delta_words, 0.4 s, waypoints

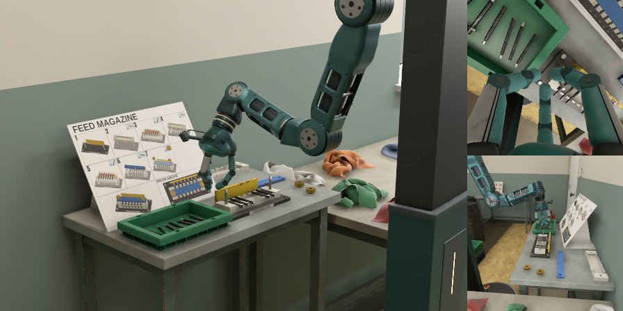R -60 604 1913, -14 98 10, 56 0 83, 17, tips 0 -16 152, 15 9 152, -14 8 152. Base. Camera 707, 0 27 96, 100 0 0

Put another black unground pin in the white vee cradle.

R left 46 down 44 near 46 tipnear 8 ccw 3 tipright 7 open 1t500500500i500500500m500500500
